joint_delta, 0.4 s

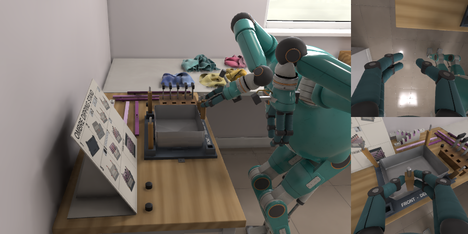R joints 161 3 -101 84 -93 95 40, 464 151 171, 76 -32 -57, -38 -92 1, 13, tips 0 -15 145, 12 15 146, -12 15 146. L joints 135 125 -80 107 -71 114 -75, 334 512 226, 0 1 -100, 2 -100 -1, 26, tips 0 22 145, 12 -21 147, -12 -21 146. Torso joints 355. Base. Camera 668 1237 648, -8 -89 -44, -100 7 3

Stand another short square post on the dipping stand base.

R436453572476340454402487t500509497i500492497m500492497 L500500500500500500500501t500499500i500500500m500501500 B500500500
